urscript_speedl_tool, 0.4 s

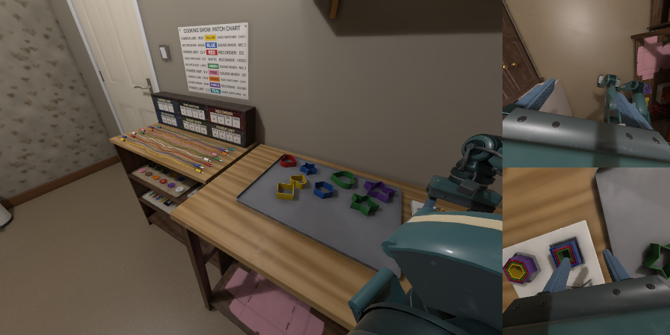R 494 392 325, -14 97 -19, -80 0 61, 60. L -529 178 -62, 0 100 0, 85 0 53, 110. Base. Head -32 33. Camera 473, 0 55 84, 100 0 0

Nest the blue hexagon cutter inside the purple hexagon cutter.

speedl(in_tool([-0.022, 0.226, -0.018, -0.12, 0.11, 0.47]), a=5) # right
rq_move(79) # right
speedl(in_tool([0.000, 0.000, 0.000, 0.00, 0.00, 0.00]), a=5) # left
rq_move(0) # left
set_base([0.000, 0.000, 0.000])
set_head([0.00, 0.00])
